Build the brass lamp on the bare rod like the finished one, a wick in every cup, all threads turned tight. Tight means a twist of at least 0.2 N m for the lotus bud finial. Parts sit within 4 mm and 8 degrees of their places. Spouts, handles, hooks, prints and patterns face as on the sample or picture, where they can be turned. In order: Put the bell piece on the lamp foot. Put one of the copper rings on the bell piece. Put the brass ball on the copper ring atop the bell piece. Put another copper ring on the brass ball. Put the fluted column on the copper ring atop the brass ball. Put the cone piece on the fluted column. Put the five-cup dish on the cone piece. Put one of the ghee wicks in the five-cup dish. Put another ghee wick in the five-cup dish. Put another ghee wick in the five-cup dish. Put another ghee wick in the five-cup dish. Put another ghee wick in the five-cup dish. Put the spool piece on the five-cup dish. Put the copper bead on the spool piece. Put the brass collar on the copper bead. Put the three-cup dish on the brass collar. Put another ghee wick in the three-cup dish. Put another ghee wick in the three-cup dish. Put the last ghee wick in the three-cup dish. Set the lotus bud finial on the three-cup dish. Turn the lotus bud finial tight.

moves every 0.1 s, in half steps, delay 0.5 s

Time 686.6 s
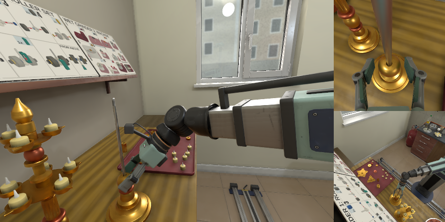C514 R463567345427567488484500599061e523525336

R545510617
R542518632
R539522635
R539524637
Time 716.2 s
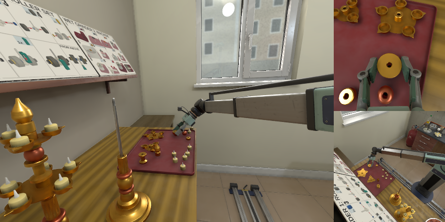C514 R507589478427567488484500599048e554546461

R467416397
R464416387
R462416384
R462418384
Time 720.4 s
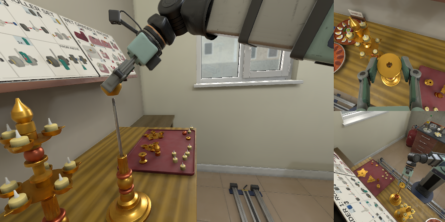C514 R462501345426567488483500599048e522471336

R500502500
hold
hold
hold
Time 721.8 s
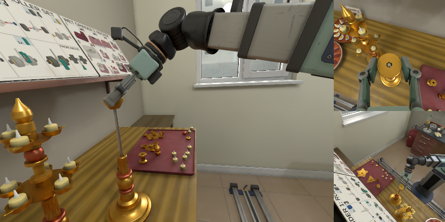C514 R462513345426567488483500599048e522482336

R502570500
R502550500
R502530500
R502516500
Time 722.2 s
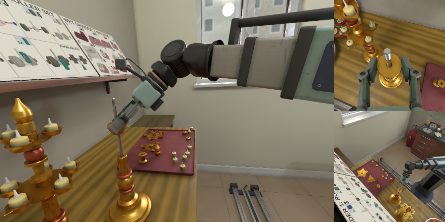C514 R462531345426566488483500599048e523497336

R500508500
hold
R500502500500500498500
hold
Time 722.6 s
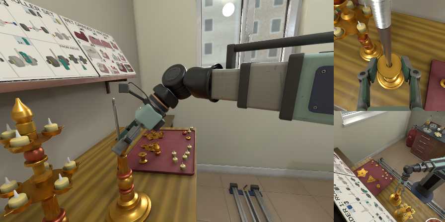C514 R462542345426567488484500599048e523505335

hold
hold
R500500500500500500500
hold
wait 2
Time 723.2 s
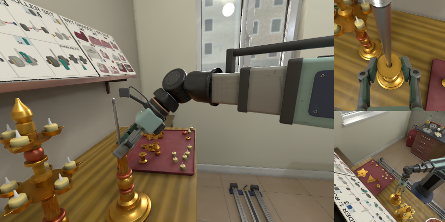C514 R462543345426567488484500599048e523505335

hold
hold
hold
hold
R500500500500500500514
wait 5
R508496500
R519492504
R537482508
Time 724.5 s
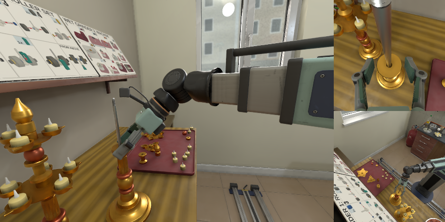C514 R462543345426567488484500599062e523505335

R549474517500500498475
R550478537
R543488558
R528508588
R512524610
R504536627
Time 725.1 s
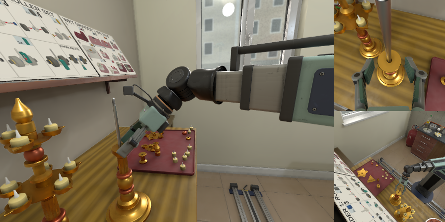C514 R467541346427567488484500599061e527503336

R501542633
R500542636
R500542636
R500542636
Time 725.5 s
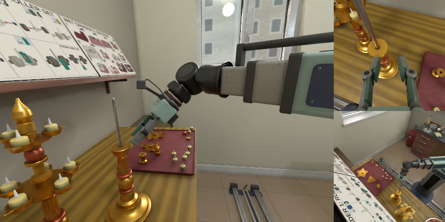C514 R472541358427567488484500599037e530503346

R500542636
R500542634
R499542632
R501540633
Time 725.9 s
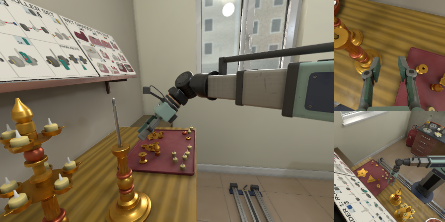C514 R472547380427567487483500599037e529509367

R501542633
R500542636
R498542636
R500540636
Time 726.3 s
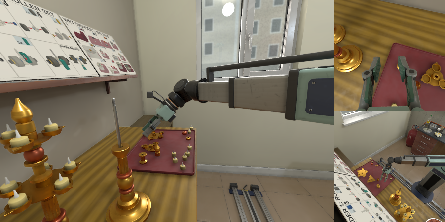C514 R472554402427567488483500599037e527514388

R500542636
R500542636
R500544636
R500542636
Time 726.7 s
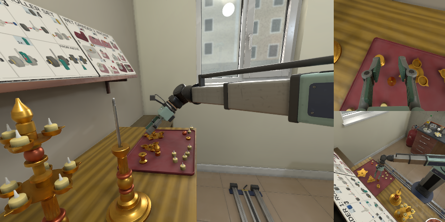C514 R472561423427567487483500599037e525520409

R500542636
R501542630
R499542622
R501544607
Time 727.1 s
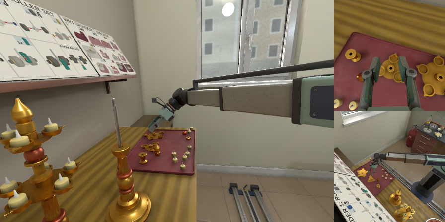C514 R472568445427567487483500599037e524527430

R499542589
R501536562
R501524537
R500514518
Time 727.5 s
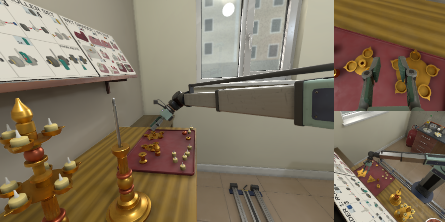C514 R472574467427567488483500599037e523533451

hold
hold
hold
hold
